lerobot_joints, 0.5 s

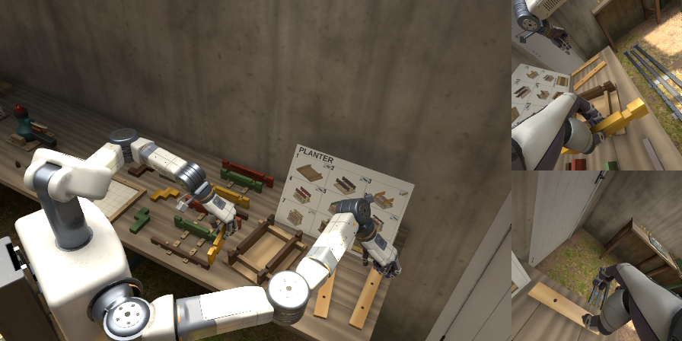R joints 89 27 -82 46 47 -90 83, 748 -363 995, 0 0 -100, 41 -91 0, 54, tips 15 12 124, 24 81 125, 6 81 125, -10 40 66, -22 39 59. L joints 81 41 -80 121 71 -63 26, 461 28 976, 0 0 -100, -56 83 1, 8, tips 15 -34 124, 24 -57 125, 6 -58 125, -10 -42 56, -22 -42 51. Torso joints 671. Base. Camera -14 -735 1994, 47 60 -64, 80 -60 2
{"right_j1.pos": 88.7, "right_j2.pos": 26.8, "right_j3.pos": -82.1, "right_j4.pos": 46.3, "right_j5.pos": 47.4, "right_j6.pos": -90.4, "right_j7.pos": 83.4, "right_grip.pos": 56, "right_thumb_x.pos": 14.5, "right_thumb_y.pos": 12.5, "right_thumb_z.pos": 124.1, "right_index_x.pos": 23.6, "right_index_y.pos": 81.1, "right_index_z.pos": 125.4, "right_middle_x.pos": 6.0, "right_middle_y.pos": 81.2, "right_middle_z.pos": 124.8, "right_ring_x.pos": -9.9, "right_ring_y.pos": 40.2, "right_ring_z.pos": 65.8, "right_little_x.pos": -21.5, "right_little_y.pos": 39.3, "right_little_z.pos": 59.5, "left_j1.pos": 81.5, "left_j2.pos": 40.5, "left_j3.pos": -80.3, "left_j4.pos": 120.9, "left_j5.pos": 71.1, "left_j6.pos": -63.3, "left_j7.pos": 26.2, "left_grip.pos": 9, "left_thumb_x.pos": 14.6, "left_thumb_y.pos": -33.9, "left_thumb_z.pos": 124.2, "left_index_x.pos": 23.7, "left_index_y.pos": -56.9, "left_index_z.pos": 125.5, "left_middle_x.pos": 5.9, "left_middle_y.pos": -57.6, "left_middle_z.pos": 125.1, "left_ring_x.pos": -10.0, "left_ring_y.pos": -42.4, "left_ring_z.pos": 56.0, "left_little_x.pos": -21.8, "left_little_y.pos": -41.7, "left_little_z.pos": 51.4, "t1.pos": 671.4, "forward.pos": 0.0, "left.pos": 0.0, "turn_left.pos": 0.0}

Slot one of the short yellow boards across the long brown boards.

{"right_j1.pos": 88.7, "right_j2.pos": 26.9, "right_j3.pos": -82.0, "right_j4.pos": 46.4, "right_j5.pos": 47.4, "right_j6.pos": -90.4, "right_j7.pos": 83.4, "right_grip.pos": 56, "right_thumb_x.pos": 14.7, "right_thumb_y.pos": 12.2, "right_thumb_z.pos": 124.1, "right_index_x.pos": 23.6, "right_index_y.pos": 81.3, "right_index_z.pos": 125.5, "right_middle_x.pos": 6.0, "right_middle_y.pos": 81.3, "right_middle_z.pos": 124.9, "right_ring_x.pos": -9.9, "right_ring_y.pos": 40.2, "right_ring_z.pos": 65.9, "right_little_x.pos": -21.0, "right_little_y.pos": 39.7, "right_little_z.pos": 58.8, "left_j1.pos": 82.2, "left_j2.pos": 31.0, "left_j3.pos": -81.4, "left_j4.pos": 120.5, "left_j5.pos": 55.5, "left_j6.pos": -76.8, "left_j7.pos": 57.5, "left_grip.pos": 0, "left_thumb_x.pos": 18.1, "left_thumb_y.pos": -58.2, "left_thumb_z.pos": 114.7, "left_index_x.pos": 20.6, "left_index_y.pos": -43.5, "left_index_z.pos": 120.6, "left_middle_x.pos": 5.2, "left_middle_y.pos": -46.3, "left_middle_z.pos": 119.4, "left_ring_x.pos": -10.2, "left_ring_y.pos": -42.6, "left_ring_z.pos": 55.6, "left_little_x.pos": -21.1, "left_little_y.pos": -40.8, "left_little_z.pos": 52.2, "t1.pos": 671.5, "forward.pos": 0.0, "left.pos": 0.0, "turn_left.pos": 0.0}
